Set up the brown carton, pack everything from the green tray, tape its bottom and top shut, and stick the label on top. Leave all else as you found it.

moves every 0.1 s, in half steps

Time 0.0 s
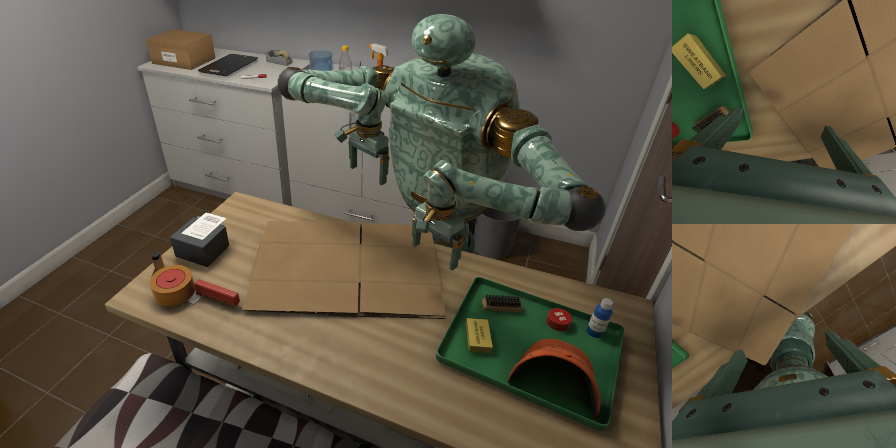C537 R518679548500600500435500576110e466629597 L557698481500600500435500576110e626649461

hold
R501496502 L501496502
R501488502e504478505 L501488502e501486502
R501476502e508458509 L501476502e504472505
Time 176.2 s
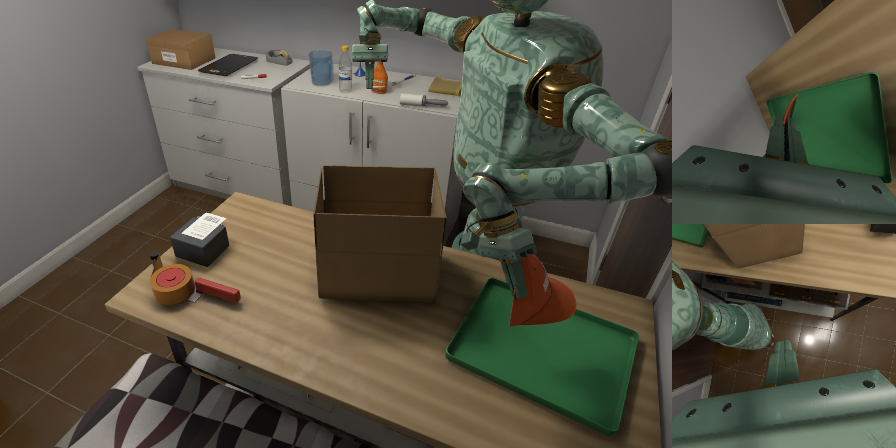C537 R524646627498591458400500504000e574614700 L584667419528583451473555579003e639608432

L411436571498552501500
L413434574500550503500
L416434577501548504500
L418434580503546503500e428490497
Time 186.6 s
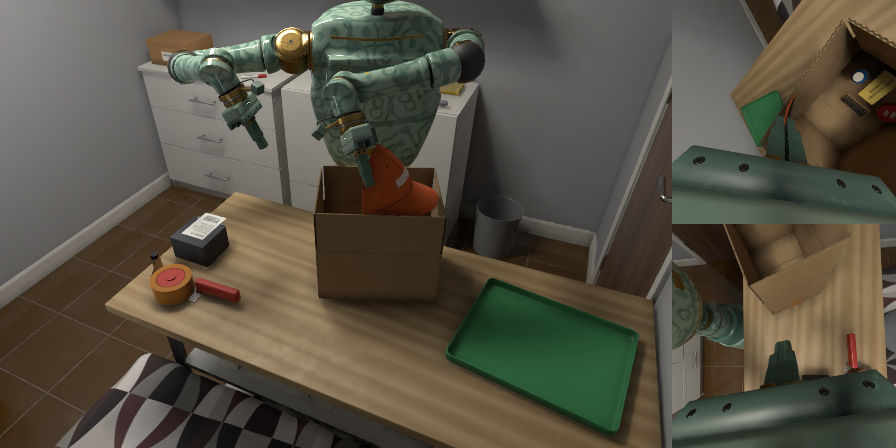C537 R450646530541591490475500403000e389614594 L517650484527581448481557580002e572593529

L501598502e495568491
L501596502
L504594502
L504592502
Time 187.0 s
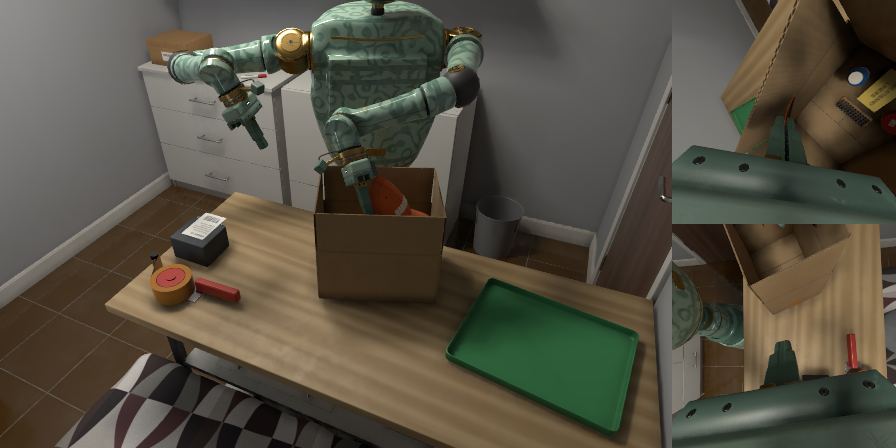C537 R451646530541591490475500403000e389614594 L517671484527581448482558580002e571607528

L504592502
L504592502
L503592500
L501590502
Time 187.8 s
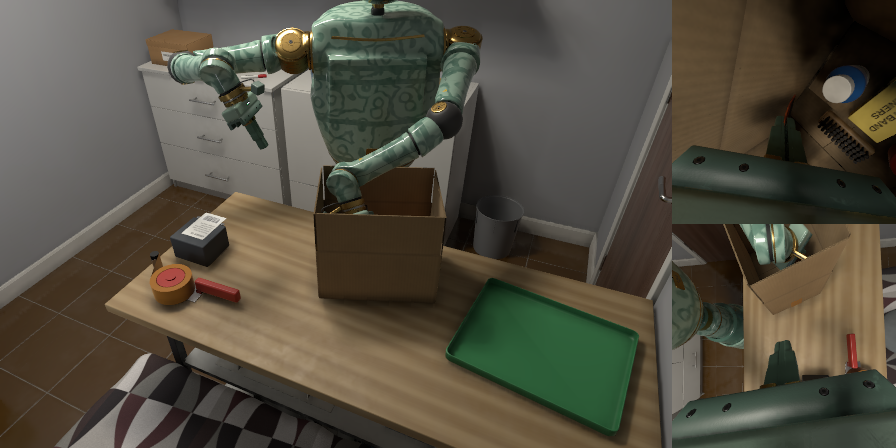C537 R451646530541591490475500403000e389614594 L518707484529580447483558579002e565631533

L496534501499502493511
L497518503
L498506501499500498513
hold
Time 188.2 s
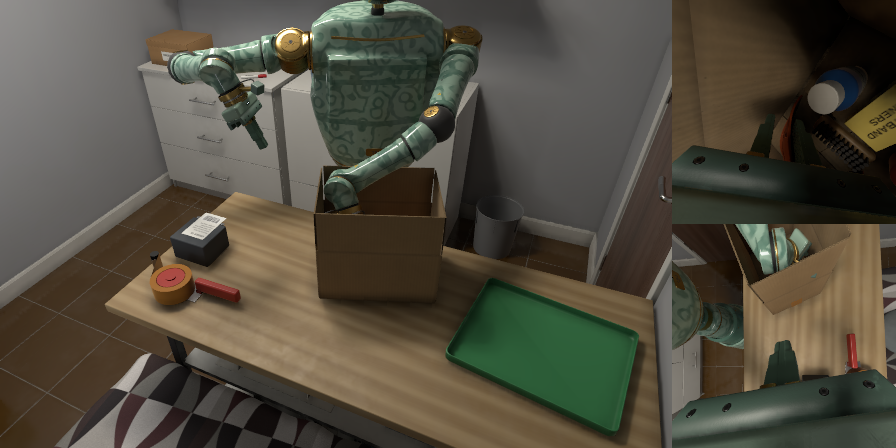C537 R451646530541591490475500403000e389614594 L517710484531579447485559579026e561634535

hold
hold
hold
hold
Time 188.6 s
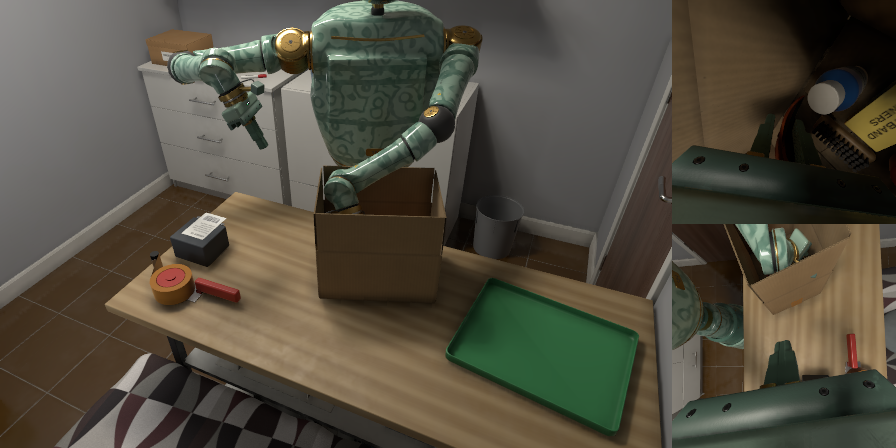C537 R451646530541591490475500403000e389614594 L517710484531579447485559579026e561634535

L498498501
hold
hold
hold
L491496502501500507500
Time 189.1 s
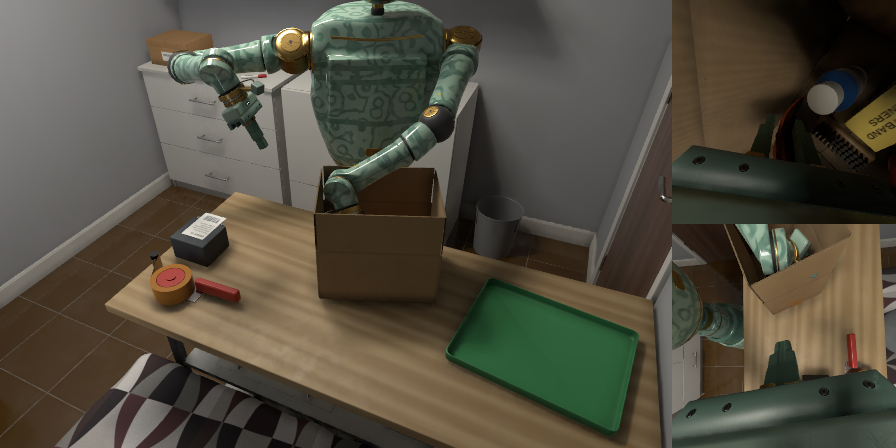C537 R451646530541591490475500403000e389614594 L517710484531579447485559579026e561634535

L483490504503500513500
L472478507505500519500e511478488
L465462508505500525500
L477430506505500522500
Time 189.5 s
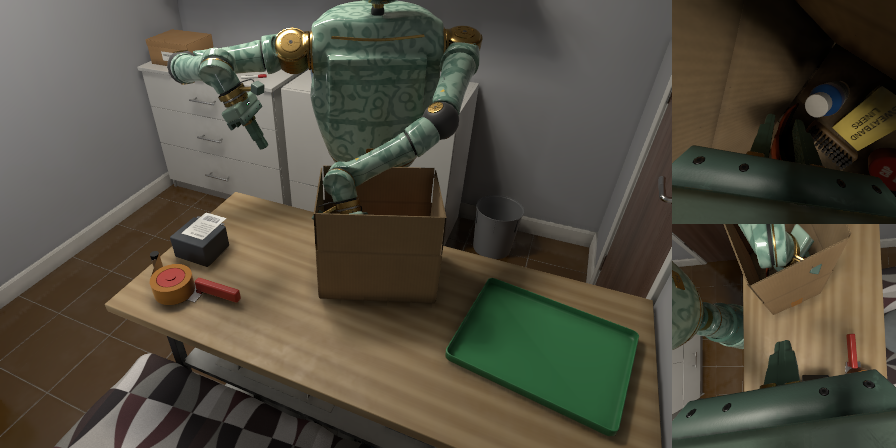C537 R451646530541591490475500403000e389614594 L511705486520584449477555581026e564630533

L498402507508496516500
L522388511515492511500
L538386515522488508500
L547388516526486507500e554420484
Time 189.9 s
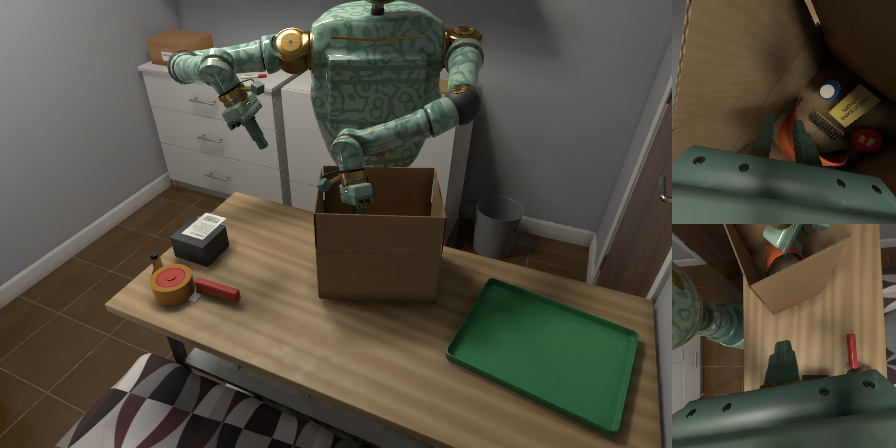C537 R451646530541591490475500403000e389614594 L514683488514590458468544584026e575617527

L551388518528484505500
L551394518528484505500
L547400516527486504500
L536424512521490503500
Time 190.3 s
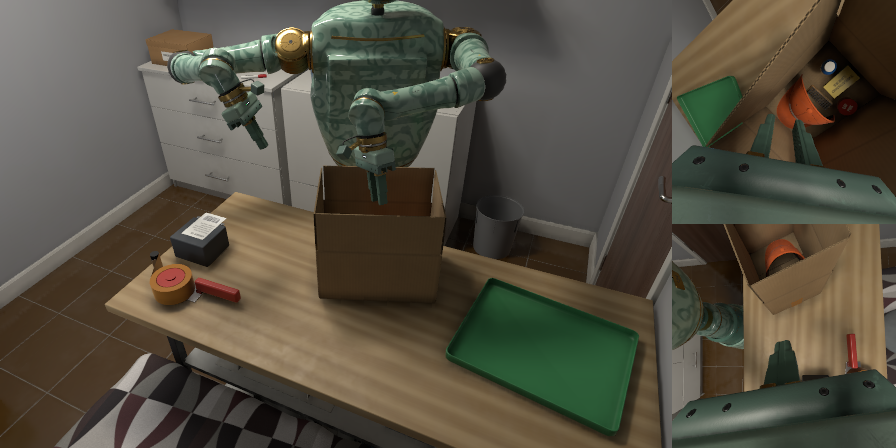C537 R451646530541591490475500403000e389614594 L524660491512597477457526587026e586601526

L523452509514494501500
L511478504
L504492502503498500500
L501498502
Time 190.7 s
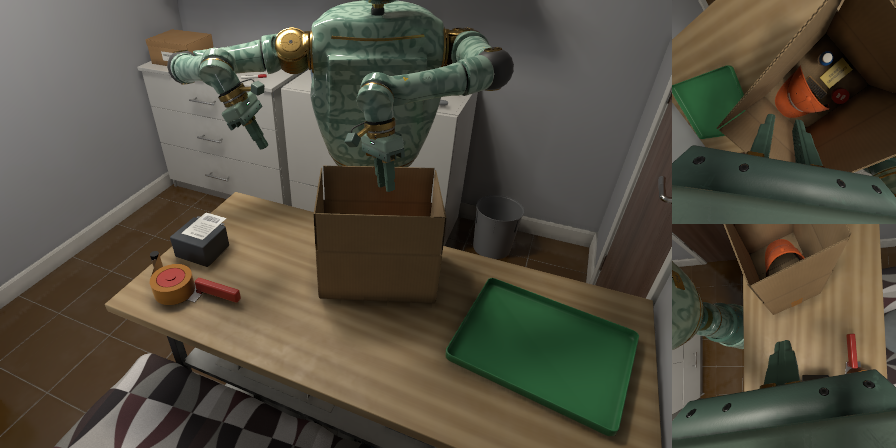C537 R451646530541591490475500403000e389614594 L527654492512598484455520587026e588597527

hold
R502500499 L503500500500498500508
R508506488499498498500 L510500500500490503500
R518514475495496497500 L520502499498478507520
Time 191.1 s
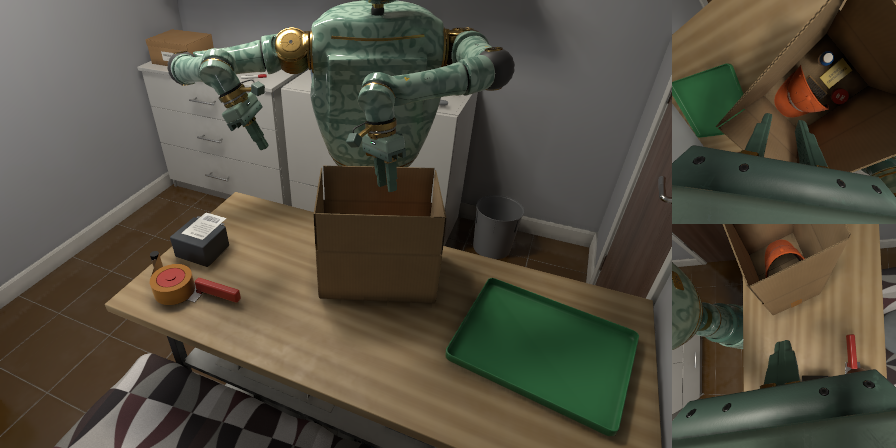C537 R451647529541590489476500403000e390615593 L528654492511598484452519586034e589597527

R531526453492492494500 L537504495496460511500
R543538436488490492500 L552504494497444515521
R550544425487488490500 L560504492497436518500
R551544424487488490500 L560506492495434519521
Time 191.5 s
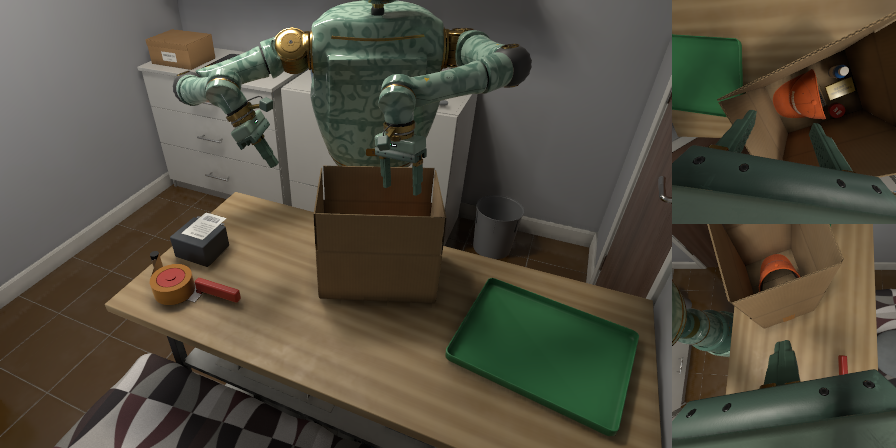C537 R459654516547587486483494402000e395627581 L538655491506599485422514561075e600595528

R551544424485488491500 L560506492495434519500
R553546425485488491500 L559506493495436519514
R555548434488490492500 L550520495496444517500
R556552446489492493500 L535536495497454513500
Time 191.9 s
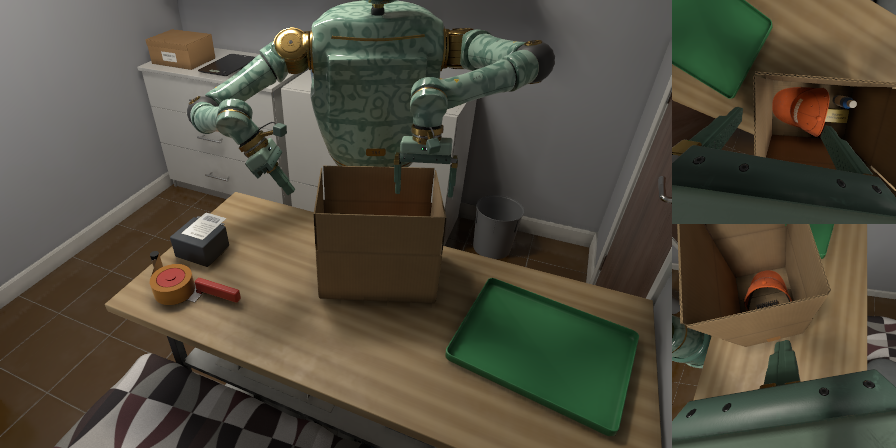C537 R470664500555582484492486401000e406640569 L550657489500599483402503519110e613595532

R561552467492496496500 L504550499499474508500
R565546485 L474556503
R566530495 L450540505500500500500
R566516498 L440520506
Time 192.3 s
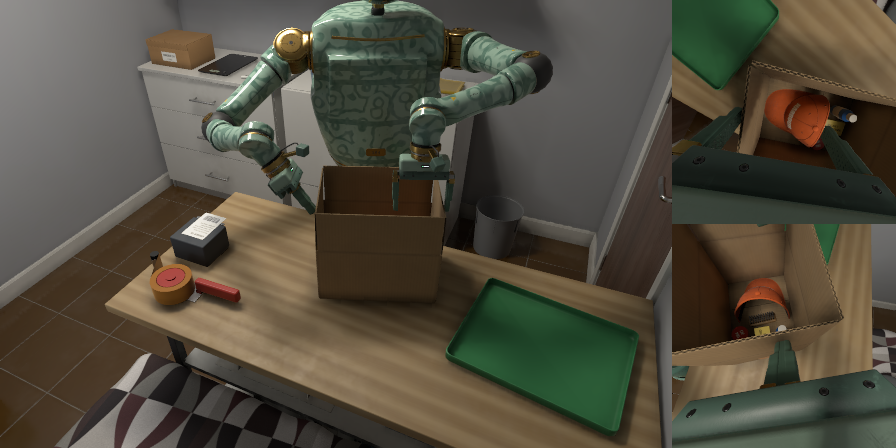C537 R484674495556581482493483402000e415648563 L546668489499599483400500507110e610601530

R564514499e540524480 L437514505
R564524499 L440520506
R561534499 L445526506
R554540499 L453532505
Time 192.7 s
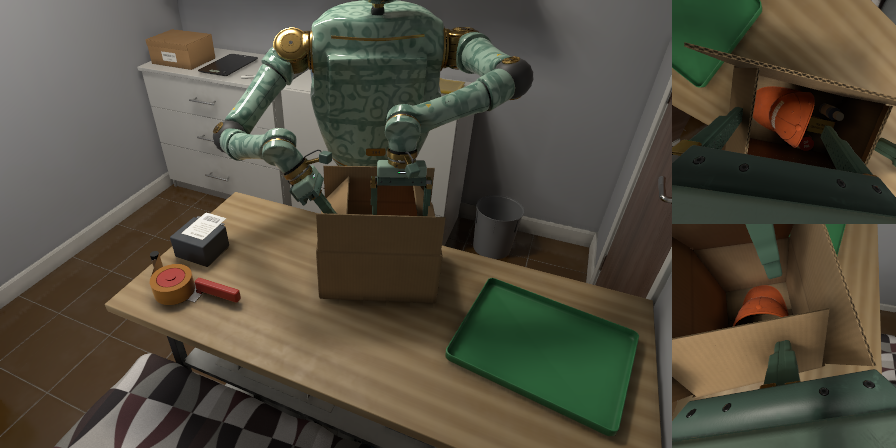C537 R496679495556581482493483402000e423653560 L534672489500599483400501507110e599603527

R537548503 L455540506
R518550503 L460548505
R504542505 L468552506
R494530502 L477554503
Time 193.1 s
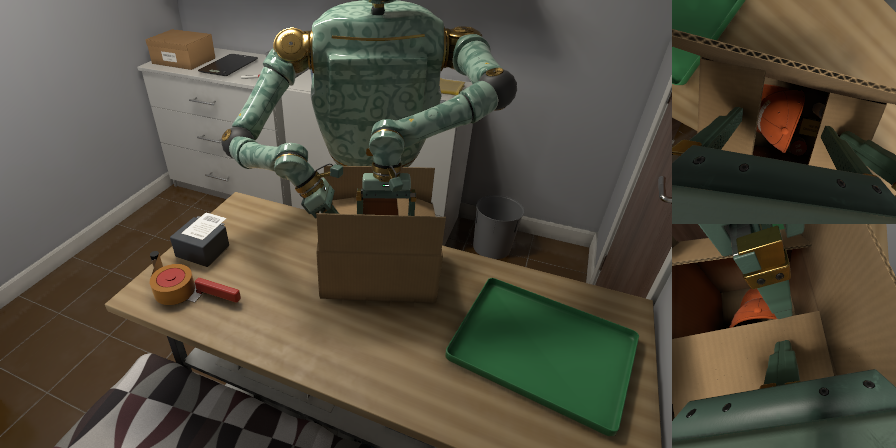C537 R502687495556580481493482402000e427658561 L526682490500599483400501507110e591609526

R491518502 L484550503
L491544502
L496528501
hold
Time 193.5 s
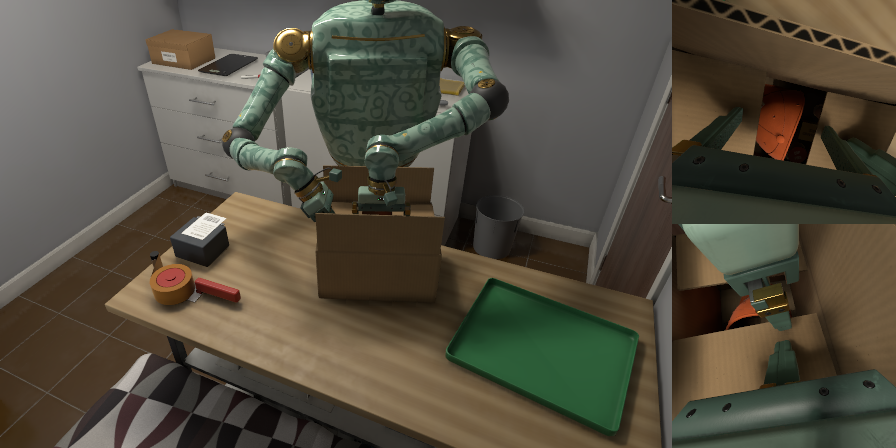C537 R501690495556581482493482402000e427659562 L525690490499599483400501507110e588615526

hold
hold
hold
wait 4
R486488511
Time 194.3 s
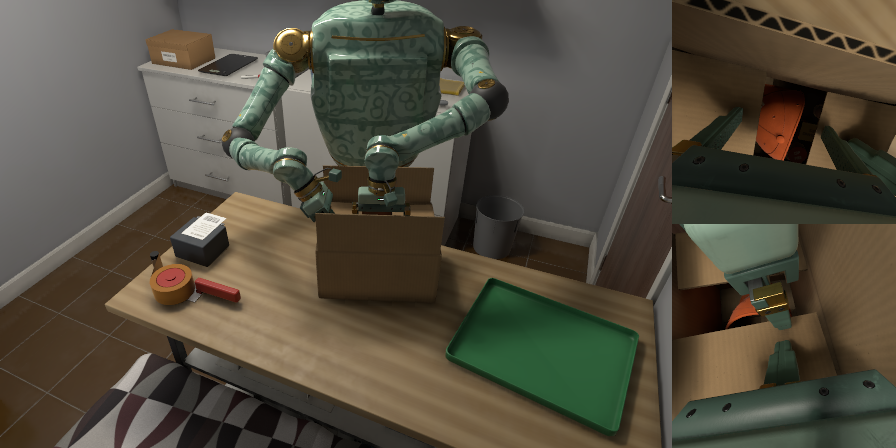C537 R500690495556581482493483402000e427659562 L525690490499599483400500507110e588615526

R470474530503500500500
R451456554506500501500
R437442575508500501500
R435438590511500501500
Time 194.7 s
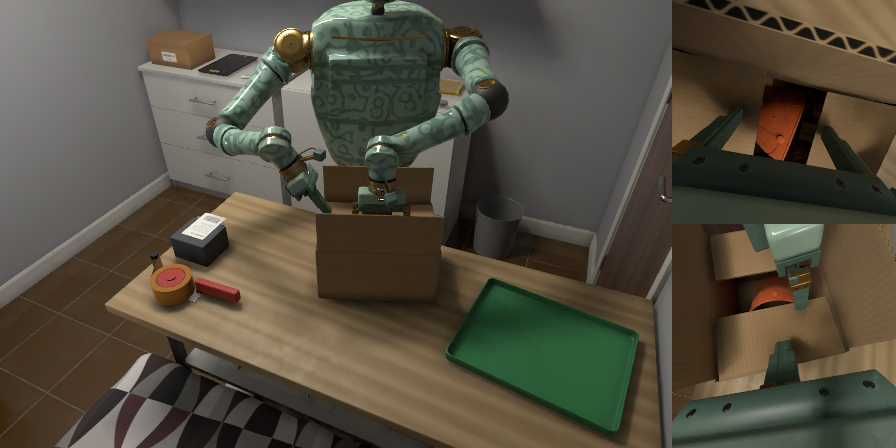C537 R489679508555582485493486401000e415653568 L524690490499599483400500507110e588615526

R437440599513498500500e422444559
R450444606514498501500
R468450609514498501500
R498458608514500501500
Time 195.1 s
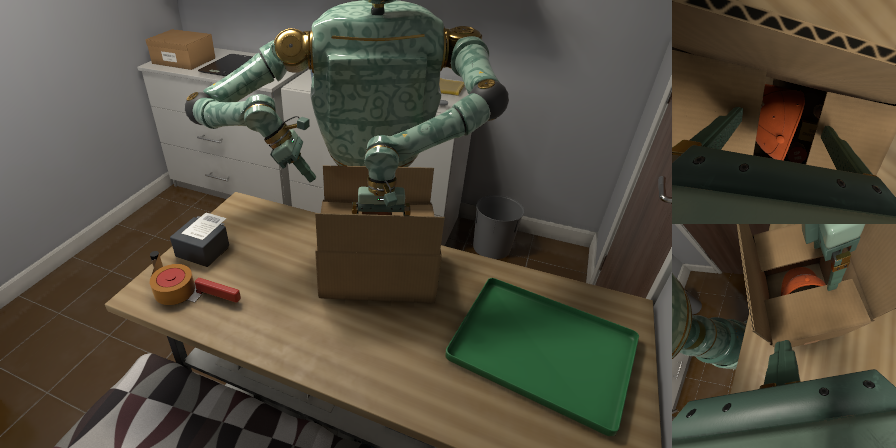C537 R481668530555583492493495400000e400640581 L524690490499599483400500507110e588615526

R532466598511500501500
R571478561508498501500
R597488521
R597494485
